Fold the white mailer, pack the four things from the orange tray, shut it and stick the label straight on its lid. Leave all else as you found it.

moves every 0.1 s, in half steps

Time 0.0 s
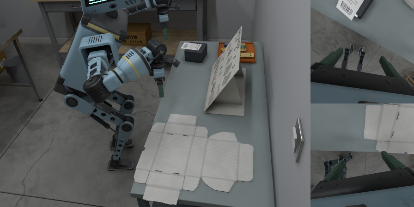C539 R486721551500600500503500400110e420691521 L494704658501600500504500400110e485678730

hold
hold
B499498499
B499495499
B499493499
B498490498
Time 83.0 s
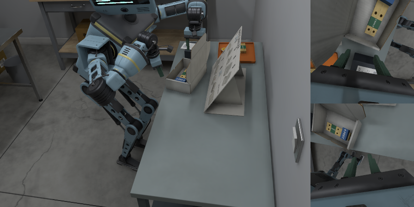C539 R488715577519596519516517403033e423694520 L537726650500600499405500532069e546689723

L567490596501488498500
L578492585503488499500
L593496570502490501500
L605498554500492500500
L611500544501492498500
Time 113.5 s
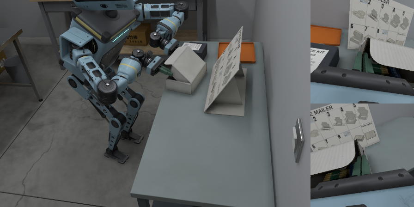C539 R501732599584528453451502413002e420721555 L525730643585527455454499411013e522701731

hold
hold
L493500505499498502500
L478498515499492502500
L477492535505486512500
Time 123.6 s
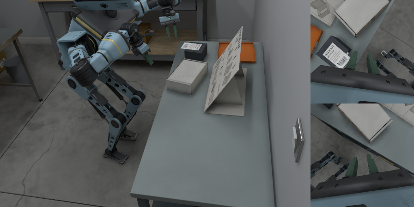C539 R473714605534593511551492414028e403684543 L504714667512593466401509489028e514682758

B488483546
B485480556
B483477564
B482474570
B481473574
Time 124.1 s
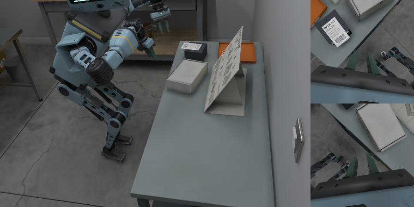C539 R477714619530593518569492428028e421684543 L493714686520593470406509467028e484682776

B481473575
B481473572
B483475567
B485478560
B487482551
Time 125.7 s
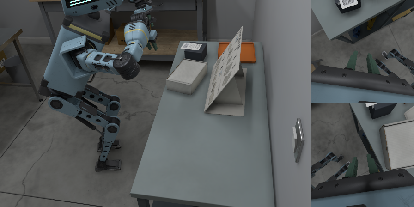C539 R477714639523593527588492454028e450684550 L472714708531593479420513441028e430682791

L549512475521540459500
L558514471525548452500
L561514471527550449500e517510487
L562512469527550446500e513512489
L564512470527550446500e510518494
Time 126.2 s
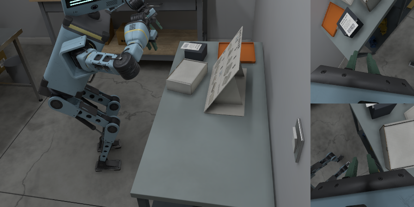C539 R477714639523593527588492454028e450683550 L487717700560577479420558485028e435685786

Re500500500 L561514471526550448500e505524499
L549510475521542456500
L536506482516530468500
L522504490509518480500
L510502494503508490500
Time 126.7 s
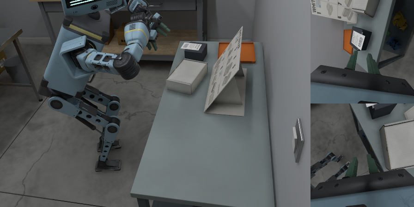C539 R477714639523593527588492454028e450683550 L499720694575558469446581521028e436690786

hold
hold
L515514495498500492500
L529530489494500483500
L544546484489500475500
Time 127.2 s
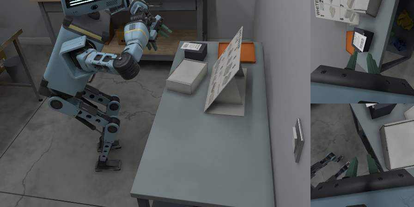C539 R477714639523593527588492454028e450683550 L502723692579552467452585520028e437694785

L552552482488500470500
L554552478486500469500
L554548478488500470500
L554538478491500476500
L551524479493500484500e513538470
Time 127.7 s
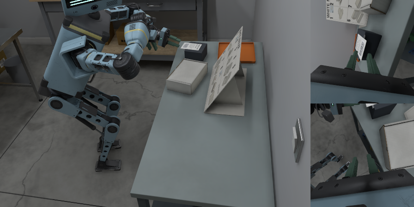C539 R477714639523593527588492454028e450683550 L517736687589526463476596510028e440715780

L540512484
L527504490499500497481
L513496494
L505492499
hold
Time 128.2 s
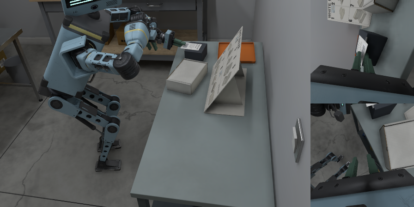C539 R477714639523593527588492454028e450683550 L523736684590523462479597509009e442717776

hold
hold
L500500500500500500491
hold
hold
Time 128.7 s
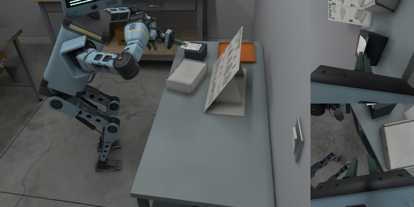C539 R477714639523593527588492454028e450683550 L523736684590522462480597509000e442716776

hold
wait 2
L495486501
L492468502
L486448504
R503500499500500500482 L488442497
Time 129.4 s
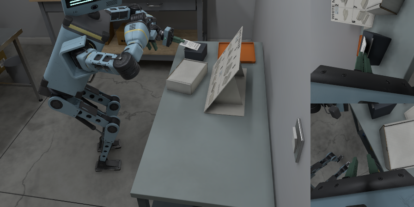C539 R477714639523593527588492454028e450683550 L522730684590523462479597509000e442713777

R523504488496500502500 L488454465498502499500e518470485
R549508475492500507500 L487472430499504497500
R572512463490502510500 L488490405499504497500
R586516455489502512500 L488502393498504496500
R593518452487500511500 L487510391498504496500e537522408
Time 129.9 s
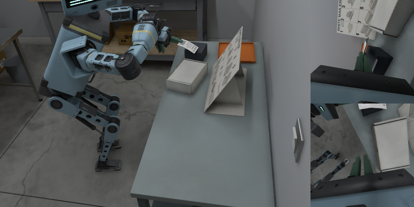C539 R491717632517597520588494453010e452685552 L518723665589520459481598508000e450712764

R594518450487500511500 L487508391499504495500e532516410
R594516453487502511500 L486508392498504496500e525516408
R595516451484502512500 L487510391498504496500e519516403
R594516453484502512500 L487508391498506496500
R592516454487502511500 L487508395499506497500
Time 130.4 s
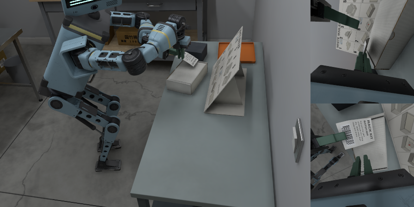C539 R517721618505600507588499453010e459685563 L514726635588516455486599507000e457716738

R575514463489500507500 L489506415499504497500
R554510474491500504500 L490504437499502497500
R532506484495500501500 L495502465
R516502493497500501500 L497502485
L499500495
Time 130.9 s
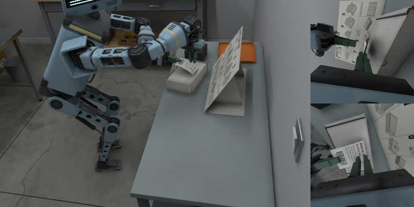C539 R530723611500600501588501453010e464685573 L512727621587515453487599507000e456718724

R503500499
hold
hold
R499518502 L502510501e501498503
R499538502e501514494 L500520500501500503500
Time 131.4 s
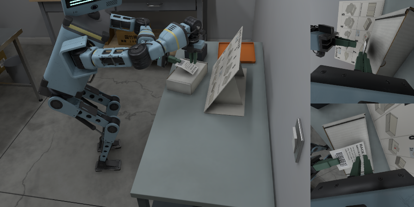C539 R530726612500600500588500453010e464686573 L512728620587515453487599507000e456718724

R500546500e500514493 L500530500502500504500
R501544498 L499534497504500505500
R500540500 L500532500502500504500
R499538502 L500526500502500504500
R502528501 L500512500501500503500
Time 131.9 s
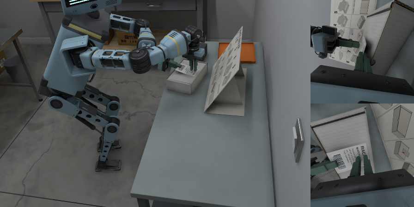C539 R530737612500600500588500453010e464691572 L512735620587519454483598509000e455720723

R500524500 L498504499
R500522500500502500500
R500520500
R500518500
L500500500500500500514
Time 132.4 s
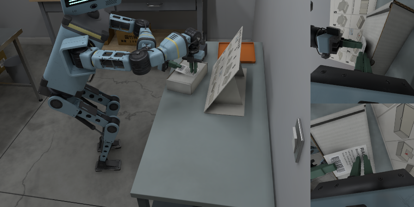C539 R530740612501600500588499452010e464693571 L512736620587519454483598509001e455720723

L500500500500500500509
hold
hold
L499500502
L486500508
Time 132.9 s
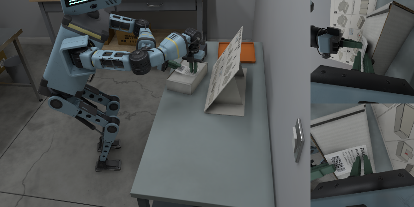C539 R530740612501600500588499452010e464693571 L511735620587519454483598509008e455721723

L472500516
L465500521
L464496523
L460482521502500504500
R500514500 L456468523504500505500
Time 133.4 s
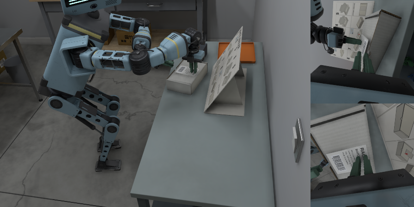C539 R530740612501600500588499452010e464693571 L501732626586521454482598510008e455721729

R500498500 L455460522503500506500e511474520
R495482501e501490498 L459462523503500506500
R469480517e490488481 L474476513
R444490530e484494468 L491488504
R455518522e491506479
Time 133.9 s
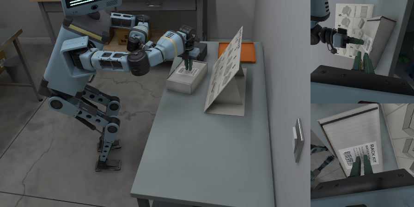C539 R522738616501600500588500452010e462691568 L493726630585524454479597512008e457717733

R483534509
R499528502
R500512500
R500494500
R495478504
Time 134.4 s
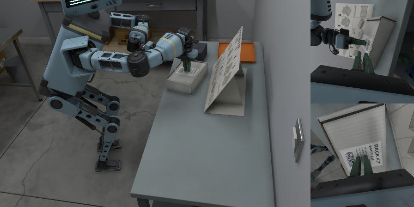C539 R521739616500600500588500452010e462692567 L494726630585524454479597512008e457717733

R468478519
R442494531
R455518522 L499500502
R484532507
R500526500
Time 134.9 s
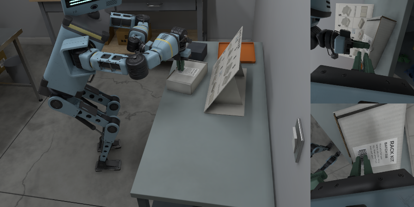C539 R513741621500600500588500452010e460694564 L493726630585524454479597512008e457717733

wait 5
L503500499
hold
hold
L501502498
hold
R500508500 L505500503500500500540
R500488500 L520492517500500500540
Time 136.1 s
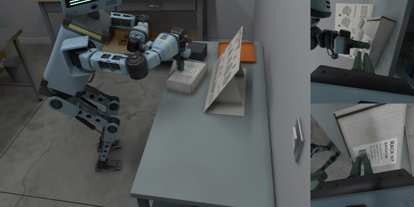C539 R513741621500600500588500452010e460694564 L494726630585524454479597512010e457717733

R501462498e501476503 L538482531500500500540
R498442496 L552472546
R487440490501500498500 L562466557
R467442469502508492500 L569464561
R444446449505518487540 L568466558e494466554
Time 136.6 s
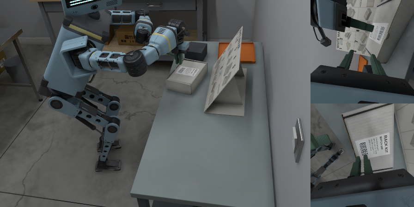C539 R510728618503600501587498450010e458688560 L508719643586524454479597512050e456711746

R432446438507522483500 L557468549
R430448437507520483500 L542476538
R431450439506520485500 L524488523
R433452440506520485500e424492435
R442458448505516487500e428492444
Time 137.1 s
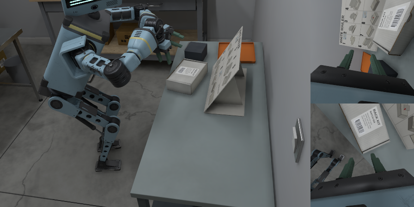C539 R491714601519598506574489434050e438685538 L518714652585524454479597512050e455706753

R454468460505512491500
R475484479502506497500
R494496494500502500500
hold
R500500500
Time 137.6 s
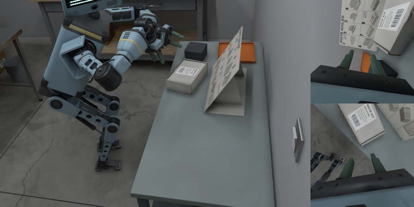C539 R485709596524597507570488430050e431685533 L518714651585524454479597512050e455706753

hold
hold
hold
L498500499
hold
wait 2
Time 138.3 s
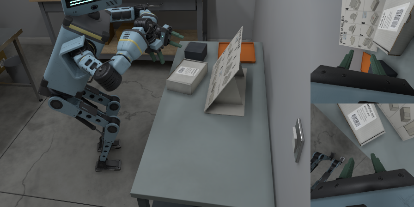C539 R485709596523597507570488430050e431685533 L518714651585524454479597512050e455706753

hold
hold
hold
hold
hold
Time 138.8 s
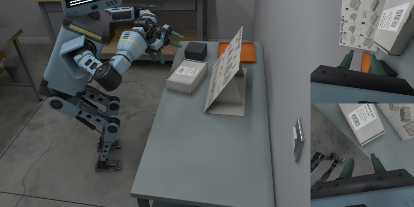C539 R485709596523597507570488430050e431685533 L518714651585524454479597512050e455706753

done
